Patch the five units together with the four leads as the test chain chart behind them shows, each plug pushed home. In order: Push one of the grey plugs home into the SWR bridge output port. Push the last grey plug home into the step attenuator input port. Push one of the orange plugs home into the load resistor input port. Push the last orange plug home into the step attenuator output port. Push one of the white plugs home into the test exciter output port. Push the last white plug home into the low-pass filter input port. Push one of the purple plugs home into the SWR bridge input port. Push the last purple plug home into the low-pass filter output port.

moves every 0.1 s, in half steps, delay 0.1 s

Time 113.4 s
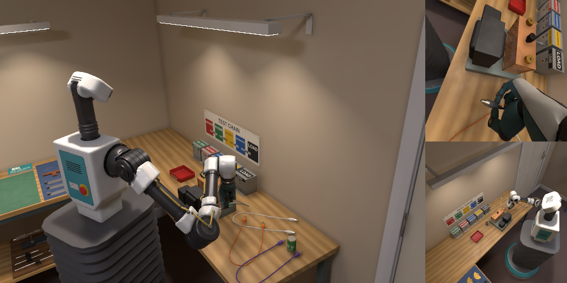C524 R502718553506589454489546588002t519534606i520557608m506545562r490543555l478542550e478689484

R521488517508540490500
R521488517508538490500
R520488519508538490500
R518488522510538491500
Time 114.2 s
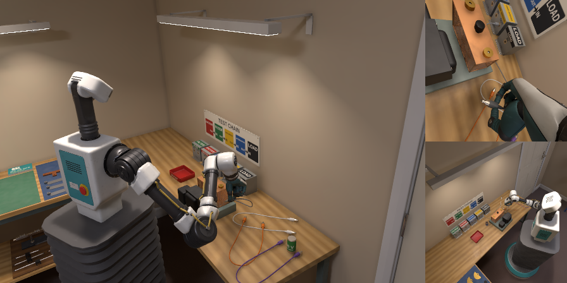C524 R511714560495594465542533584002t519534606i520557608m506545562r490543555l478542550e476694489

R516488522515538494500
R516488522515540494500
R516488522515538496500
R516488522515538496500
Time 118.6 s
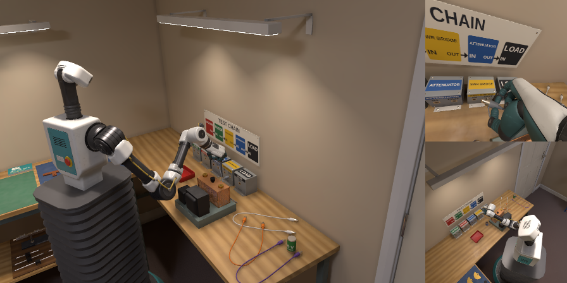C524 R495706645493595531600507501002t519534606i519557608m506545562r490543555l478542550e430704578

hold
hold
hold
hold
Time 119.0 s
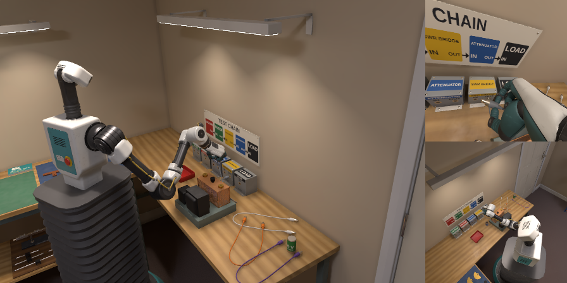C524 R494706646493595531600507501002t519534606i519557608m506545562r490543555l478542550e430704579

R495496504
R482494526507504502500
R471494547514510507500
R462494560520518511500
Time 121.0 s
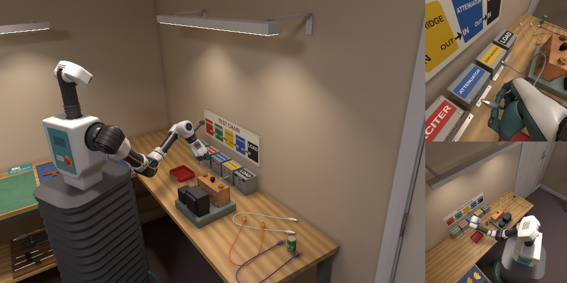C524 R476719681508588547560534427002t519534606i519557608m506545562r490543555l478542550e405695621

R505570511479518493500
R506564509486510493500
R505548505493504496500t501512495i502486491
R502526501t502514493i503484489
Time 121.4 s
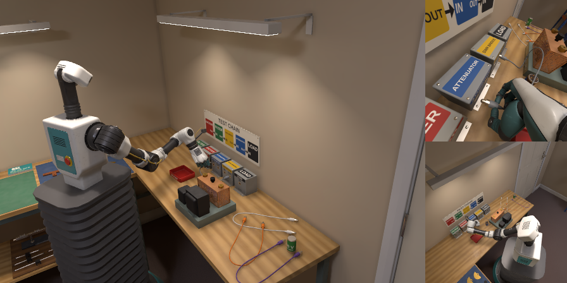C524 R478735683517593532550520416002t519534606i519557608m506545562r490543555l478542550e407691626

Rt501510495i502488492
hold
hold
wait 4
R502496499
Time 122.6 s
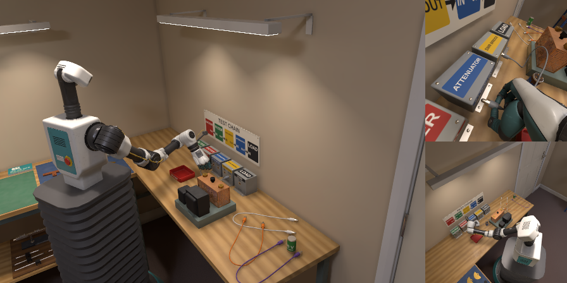C524 R480737683517593531550519415002t519534606i519557608m506545562r490543555l478542550e408689626

R505494503
R505494505
R505496505500502500500
R508496506498506501500
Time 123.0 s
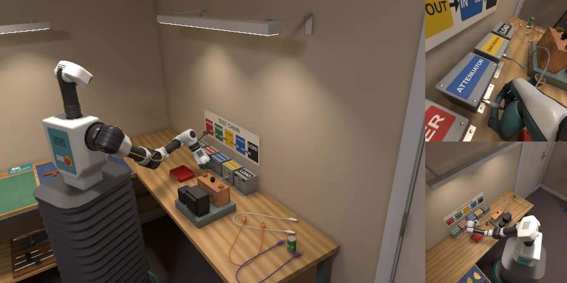C524 R481737684517593531550519415002t519534606i519557608m506545562r490543555l478542550e409688627

R511492509498508501500t501512495i503487492
R513490511501510502500t501514493i503484490
R516490512501510502500t502517491i504482488
R516490512500510500500t503519489i504480486
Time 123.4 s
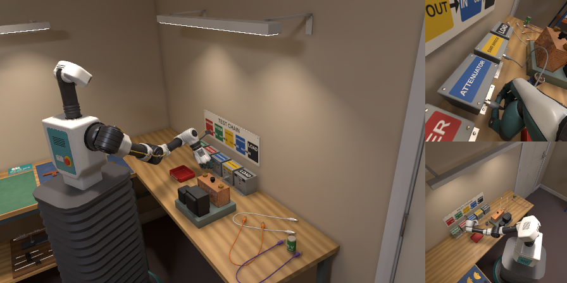C524 R482737685518594530546519413002t518534606i518557607m506545562r490543555l478542550e412683630

R518490514500506500500t505521487i505478484
R514490513t505523485i506477483
R511490511502498499500i505477483
hold
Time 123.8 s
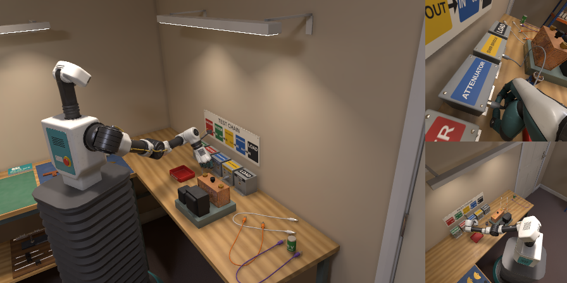C524 R483737685518594528541519411001t515535605i518557607m506545562r490543555l478542550e415677633

hold
R509492510501498498500
hold
hold
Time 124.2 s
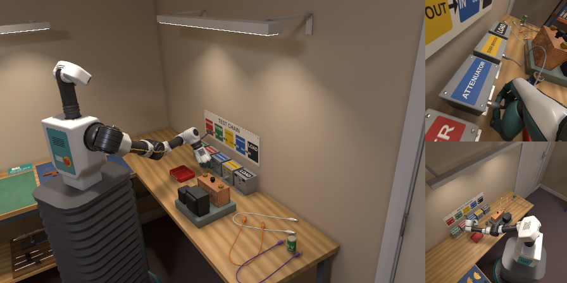C524 R483737685519594528541519411001t515536605i518558607m506545562r490543555l478542550e415678633

hold
R504494505501488498500
R496496499503480497500t504518490i504481488
R495496497503484497500t501506497i501493497
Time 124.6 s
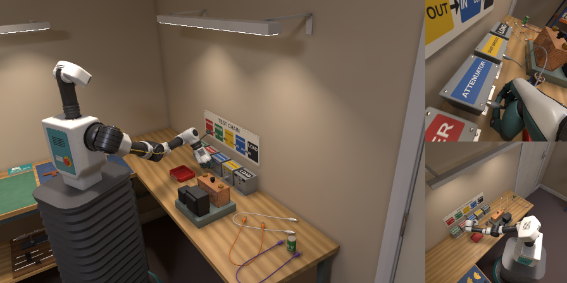C524 R483737685518594530545519413001t516535605i518558607m506545562r490543555l478542550e414680632

Rt499499500i500501500
Rt499497501i500502500
R496494501500498500500t499495501i500504500
Rt500493500i499505499m500499505r500498504l500498503
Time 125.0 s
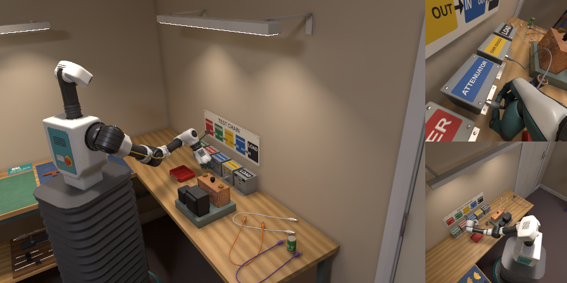C524 R483737685518593531549519415005t516533606i518561608m506545562r490543555l478542550e411685629

Rt501496500i499505499m500498507l500499503
Rt501499500m500499508r500498507l501498506
Rt501501500i500501500m500500506l501499503
R491498496i500499501m500500505r500500502l501498504
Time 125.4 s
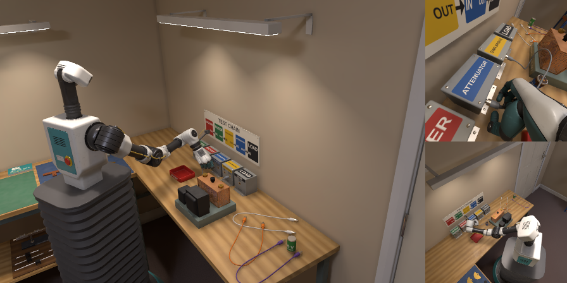C524 R483737685517593532550519416011t517528606i517566607m506544570r490541561l478540555e411685629

R486498493t501500500r500500502
R481498491r500500502l500499502
R481498491l500500502
R486498493r500500502
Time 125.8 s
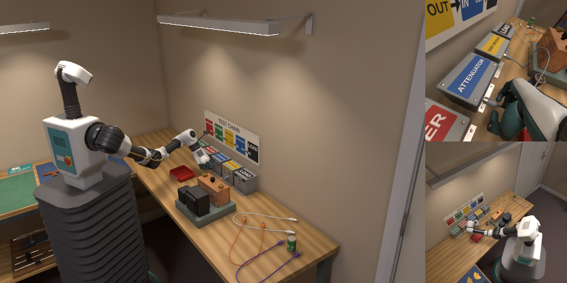C524 R480737684517593532550519416010t517529606i517565608m506543574r490541564l479538558e410687627

hold
R498496499r500499501
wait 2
R502494499
R506492498t500505500i501495500
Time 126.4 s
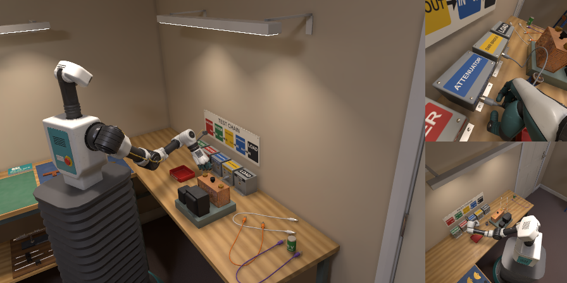C524 R479737683517593531550519416010t518529606i517565608m506543574r490540566l478539559e408689627

hold
Ri501495500
Rt500502500i500495500
Ri500495500
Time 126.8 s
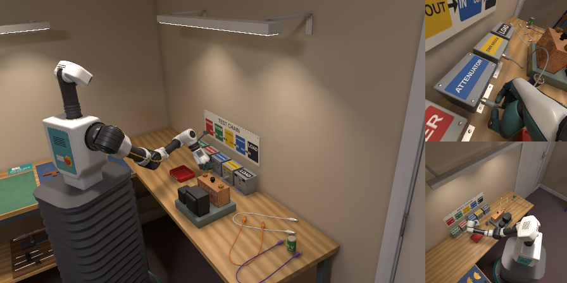C524 R480737683517593532550519416003t518533606i519560608m506543574r490540566l478539559e409688627

Rt500502500i500495500
Rt500503500i501494500
Rt500503500i500500499
Rt500501499i500497498
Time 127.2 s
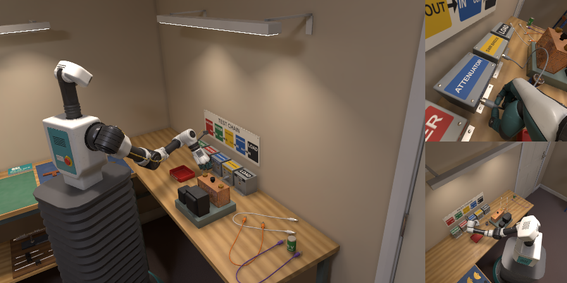C524 R480737683517593531550519415000t517535607i519555609m507543574r490540566l478539559e409688627

Rt501506496i502492495m500500498r500501498l500501498
Rt502511493i503487492m500500497r500500497l501500497
Rm500500497r500500497l501501497
Rt501512493i502488492m500500497r500500497l501501497
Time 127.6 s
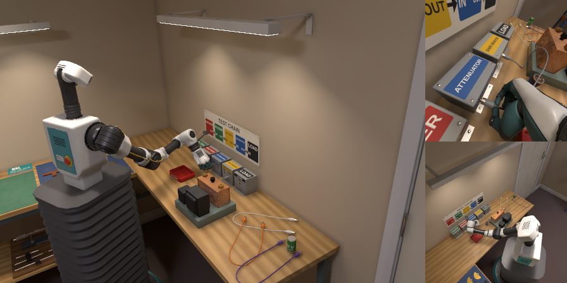C524 R480737683517593531550519415000t518537606i519553607m507543572r490540564l479539557e409689627

Rt501508496i502491496m500500497r500500497
Rt500505498i501494498m500500497r500500497l500500498
Rt500506497i501493497m500500497r500500497l500500498
Rt501508496i502491495m500500497l500500498
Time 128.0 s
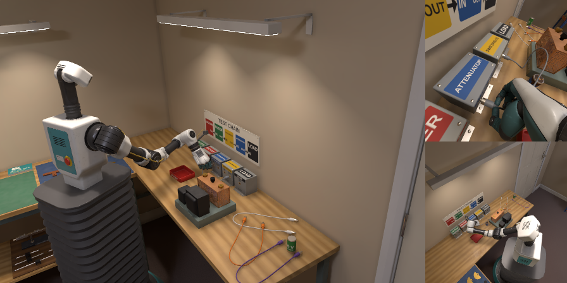C524 R480737683517593532550519415000t518537606i519553608m507544568r490540560l479540555e409688627

Rt501510495i502490494m500500497r500501497l500501498
Rt501509496m500500497l500501498
R496498501500502500500t501510495i502489494
R499498502500504500500t501512494i502488493m500501498r499501499l500501499
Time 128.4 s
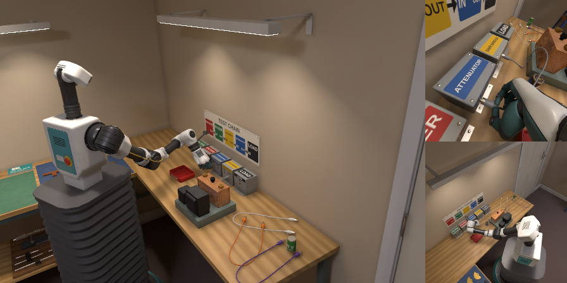C524 R480737683517593531550519415000t518537606i520553608m507544564r490541557l478541552e409689627

R502496506498506501500t501513493i502487492
R506494507498508501500t502514492i503486491m500501499r499502499
R511492509499510502500
R515492510500508500500
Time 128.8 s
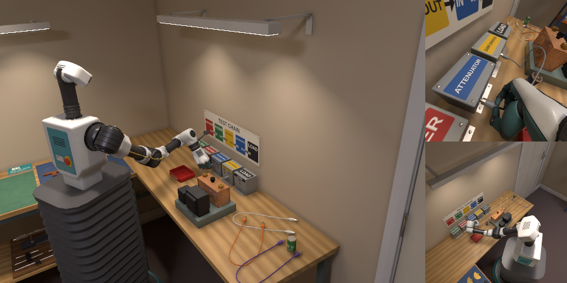C524 R480737683518594530546519413000t517537606i519553608m507545563r490542556l478542551e410686628

R518490512
R520490511
R522490513502500499500
hold
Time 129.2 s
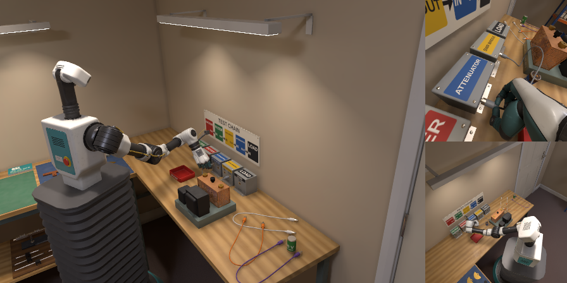C524 R480737684518594528543518412000t517537606i519553608m507545563r490543556l478542551e412683630

hold
hold
R510490506501496498500
R506492500501494498500
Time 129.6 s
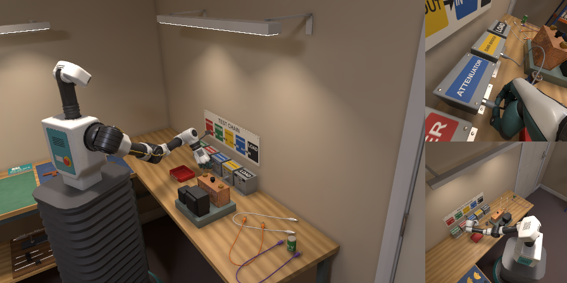C524 R481737684518594529543519412000t517538606i519553608m507545563r490543556l478542551e413682631

R506492500501496498500
R507490504499500498500
R508488508500502500500
R511488509500504500500
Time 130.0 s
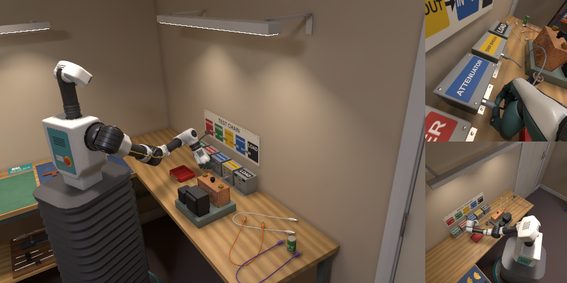C524 R481737684518594529544519412000t517538606i519553608m507545563r490543556l478542551e412684629

R515488508
R517488510
hold
R517488510
